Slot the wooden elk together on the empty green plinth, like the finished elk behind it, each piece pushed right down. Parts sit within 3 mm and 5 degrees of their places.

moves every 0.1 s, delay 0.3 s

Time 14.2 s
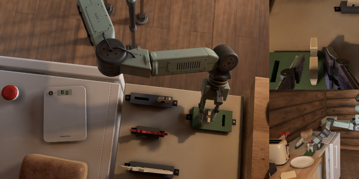C580 R569749271492570429401500512032e484701313

R497455508496496500500
R491466506495492500500
R487481505495488500500
R482494505496484500500e458499490
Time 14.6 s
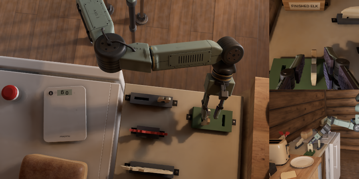C580 R569734274493567426401500510032e483692316

R480500505497482500500e452512486
R478503504498481500500e448515488
R478504505499480499500e445512493
R478504505499480499500e446509498
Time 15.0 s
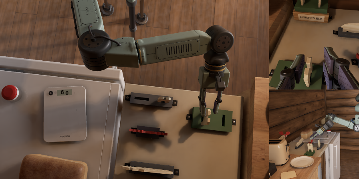C580 R563727276507562422400501492032e467691313

R478504506499480500500
R478504506500480500500
R478504506501480500500
R478504505500480500500
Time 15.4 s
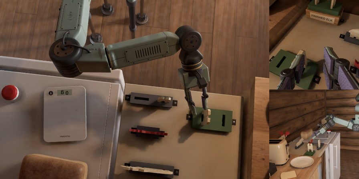C580 R555728278529560426407501464032e445695311

R477504505500480500500
R478504506500480500500
R478503506500480500500
R478503506500480500500
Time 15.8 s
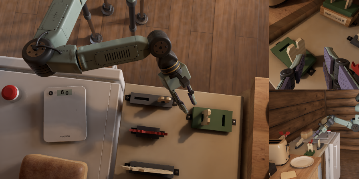C580 R545730281549560436420500439032e423702315

R477504506501480500500
R477504506501479500500
R478504506500479500500
R478504506500480501500
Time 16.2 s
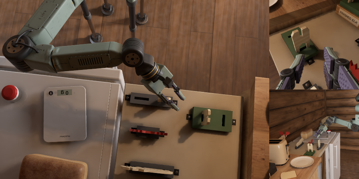C580 R536731284564560452440500420032e406711322

R478504506501481502500
R479507506501481504500
R482511505501482505500
R489516504502486507500
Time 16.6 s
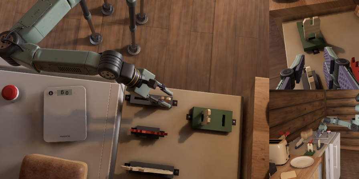C580 R527732286575560472465500406031e397721328

R497519502502492507500
R501517501501497505500
R501509500
R500502500500500501500
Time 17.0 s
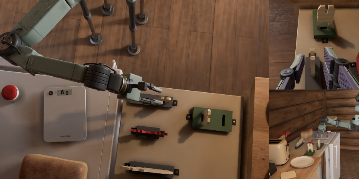C580 R521737288574566490487500401032e397726328

hold
hold
R504505500
R509511499
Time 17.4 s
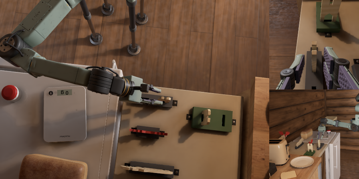C580 R521740288572568491488500401032e397726327

R515518499
R517520498
R515519498500500501500
R512515498
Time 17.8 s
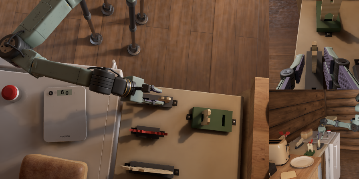C580 R524743288572569492488500401032e399727326

R506508499
hold
hold
R500500501500500500469
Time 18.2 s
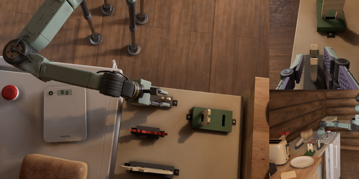C580 R529750287572569492488500401031e403728323

hold
R500500500
hold
hold
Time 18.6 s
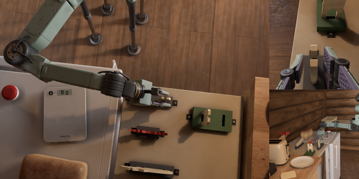C580 R529751287572569492488500401028e403728323

hold
hold
hold
R500498500
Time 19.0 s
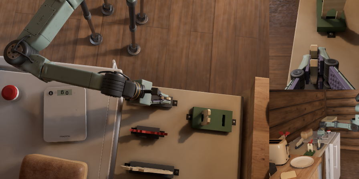C580 R529751287572569492488500401009e403728323

R500492500
R500483500
R500470500
R500459500
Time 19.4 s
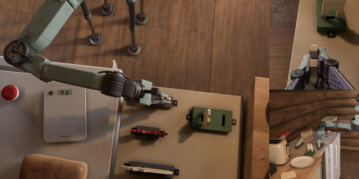C580 R529750287572569492488500401008e403728323

R500449500
R501446500500501500500
R505446498500504500500
R511451496500508500500
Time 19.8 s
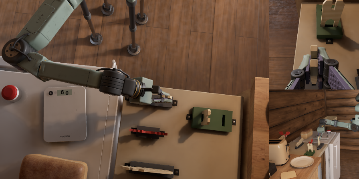C580 R529737287572569491488500401008e405719322

R518465495500512499500
R522479493499516499500
R525491491499519499500
R526499491499520500500
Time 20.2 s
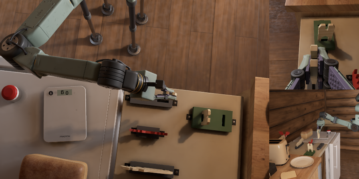C580 R532716286571570486481500402008e410705321

R527503492500520500500e526474497
R527504492500520500500e531489490
R527504491500520499500e536500485
R526505491499520500500e540506483
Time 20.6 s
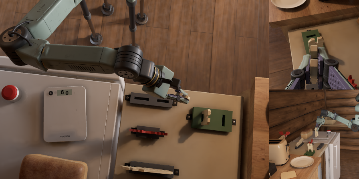C580 R543712283565569468456500410008e419691321

R526505491499520500500e543504485
R527505492499520500500e547504487
R526505492499520500500e548503490
R526505492500520500500e550500494
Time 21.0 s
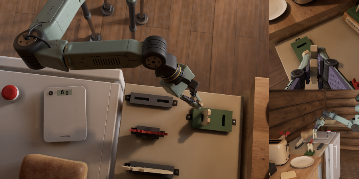C580 R553714279554569452433500426008e435692314

R526504492500520500500e552503496
R527505492499520500500e554505499
R526506492499520500500
R526505492499520500500
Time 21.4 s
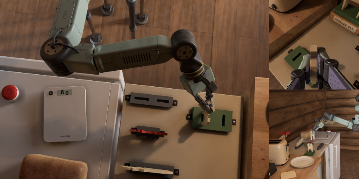C580 R564716276538569439415500448008e455693311

R526504493500520500500
R526506493500520500500
R526508492500519500500
R525510493499519500500
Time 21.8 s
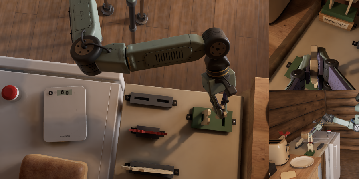C580 R575717273519569430404500473008e477693314

R522518494499517500500
R518528495499514501500
R512536496500509501500
R506538498500504500500e509515501
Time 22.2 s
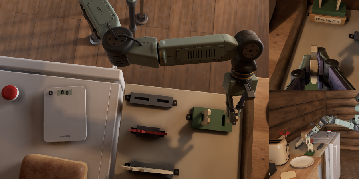C580 R585720270500569428400500501008e499695322

R502539499
R500536500
R500528500
R499519500
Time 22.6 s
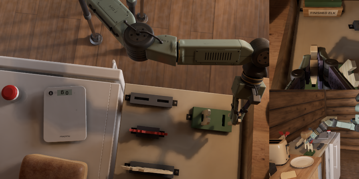C580 R590734268491568428401500513008e506702324

R499509500
hold
hold
hold
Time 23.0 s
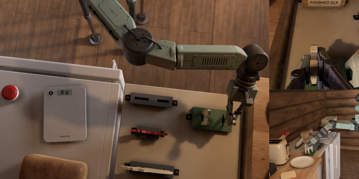C580 R590745268491569428401500512008e505706323

R501503500
R501507500
R500510501
R500510501
R500511500
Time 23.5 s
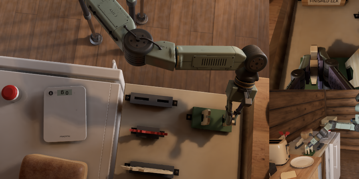C580 R590746268491569428401500512008e506706323

R500509500
R500506500
hold
R500503500501499500500
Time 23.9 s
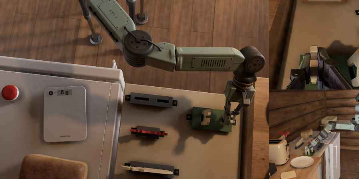C580 R590750268491569428401500512008e505708322

hold
hold
R500503500500500500523
hold
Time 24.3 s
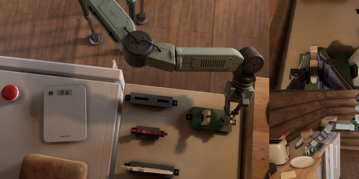C580 R590750268492569428401500512008e505708322

hold
hold
hold
hold
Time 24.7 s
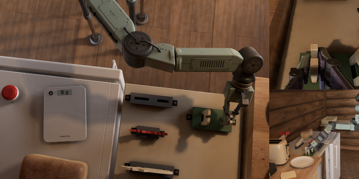C580 R590751268492569428401500512020e505709322

R500498500
R500491501499500500500
R500481502498500501500
R501466505496500501500
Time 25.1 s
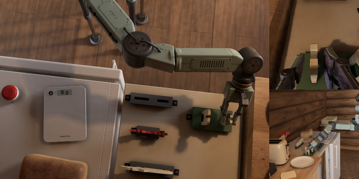C580 R590751268492569428401500512031e505708322

R500454506494500500500
R496453503492497500500
R490460497491494501500
R482476489491489501500
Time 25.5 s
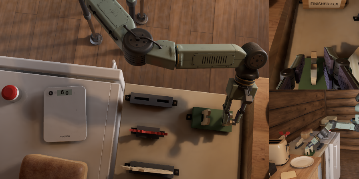C580 R590739270491565424401500511031e505702323

R475491483492485500500
R469501477494482500500
R467505476497480500500
R467507476499479500500
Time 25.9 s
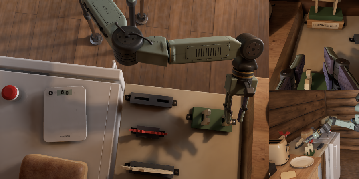C580 R584727267502555416400500497031e491695318

R467507476499479500500
R466507476500480500500
R467507477501480501500
R467506477501479501500
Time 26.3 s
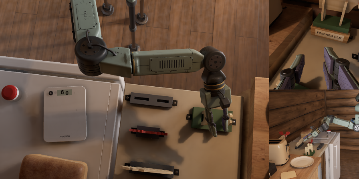C580 R570730257526552419405499469031e463695311

R466506476501479500500
R467507477501479500500
R467507477501479500500
R466506476501480500500
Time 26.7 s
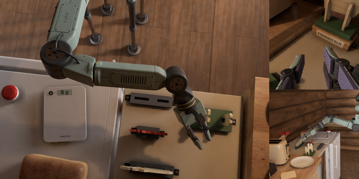C580 R556732248548553430418499443031e438699311

R465506476501480500500
R467506477500480500500
R467506476500480501500
R467506477501480502500
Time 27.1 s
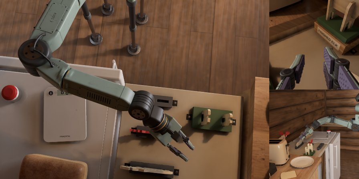C580 R542735238566554447438499422031e423705314

R468506479501479503500
R468507479501479504500
R470509480502481506500
R476513483502484510500
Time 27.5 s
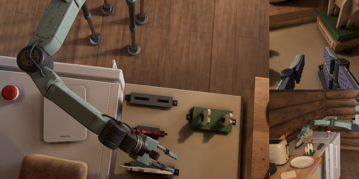C580 R528737229577556468462500407031e421720313

R483518487502487512500
R493518492502492512500
R498517496502497510500
R501510499500500507500
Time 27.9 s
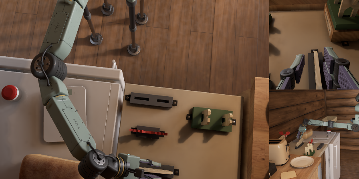C580 R518742222575565488485500401031e433721309

hold
hold
R500499499500500500500
hold
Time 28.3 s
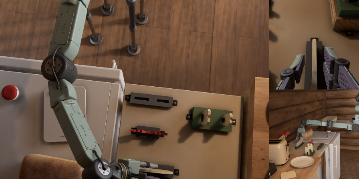C580 R517747221569572491488500401031e439719308

hold
R502506500
R505512500
R507519500
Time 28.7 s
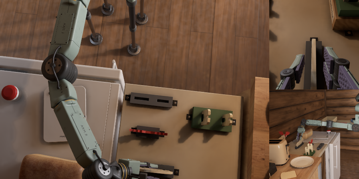C580 R517746221569572492488500401031e440719307

R508522500
R507521500
R506516499
R503508500
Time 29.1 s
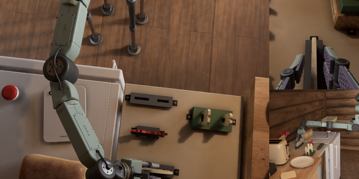C580 R520753221569572492488500401031e440722307

R502503500
hold
R500500500500500500469
hold
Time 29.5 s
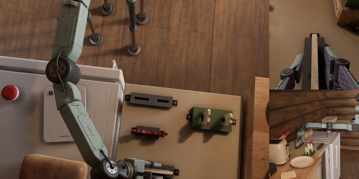C580 R522757221569572492488500401031e441724307

hold
hold
hold
hold
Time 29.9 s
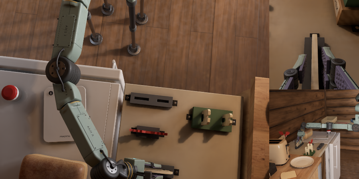C580 R522757221569572492488500401015e441724307

hold
hold
R500499500
R500492500
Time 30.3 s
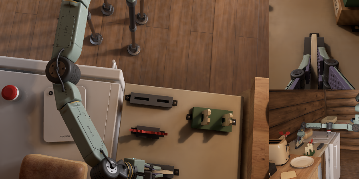C580 R521757220569572491488500401009e441724307

R501484500
R502478502
R505477505
R515478512
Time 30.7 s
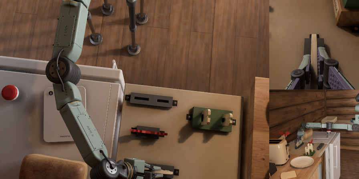C580 R522754220569572492488500401008e442723307

R526480520
R536481529
R540481533
R541481534
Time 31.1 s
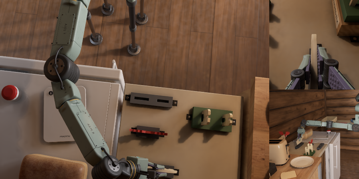C580 R527746225569572491488500401008e441718307

R543482534
R543482535
R543482535
R542482534
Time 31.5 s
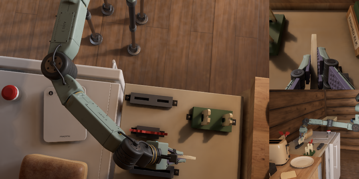C580 R544738238569572491487500401008e441714308

R543482535
R542483534
R540484533
R538485531
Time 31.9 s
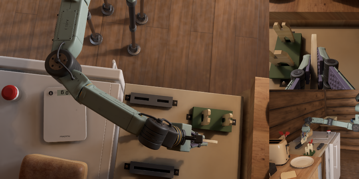C580 R562731253569572491488500401008e447708308

R534489527
R524496519
R514504511
R505510504
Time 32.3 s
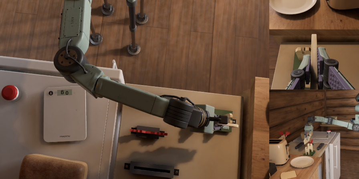C580 R578725265569572492488500401008e456702308

R502512502
R500509500
hold
hold
